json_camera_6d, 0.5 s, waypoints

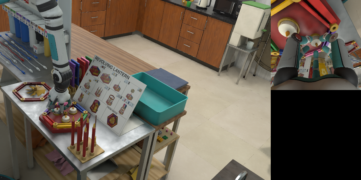R -409 92 1419, -29 66 70, -40 -74 54, 43, tips 0 -29 147, 29 -9 147, 18 24 146, -17 24 147, -28 -9 147. Base. Camera 1715, 14 -85 -50
{"arm": {"position": [-0.409, 0.092, 1.419], "rotation": [-0.868, 0.127, -0.480, -0.404, -0.742, 0.535], "gripper": 0.043, "thumb": [0.000, -0.029, 0.147], "index": [0.029, -0.009, 0.147], "middle": [0.018, 0.024, 0.146], "ring": [-0.017, 0.024, 0.147], "little": [-0.028, -0.009, 0.147]}, "base": [0.000, 0.000, 0.000]}

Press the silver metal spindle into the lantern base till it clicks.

{"arm": {"position": [-0.357, 0.062, 1.357], "rotation": [-0.808, 0.218, -0.548, -0.529, -0.679, 0.509], "gripper": 0.022, "thumb": [0.000, -0.019, 0.145], "index": [0.017, -0.006, 0.145], "middle": [0.011, 0.015, 0.145], "ring": [-0.011, 0.015, 0.145], "little": [-0.018, -0.006, 0.145]}, "base": [0.001, 0.000, 0.000]}
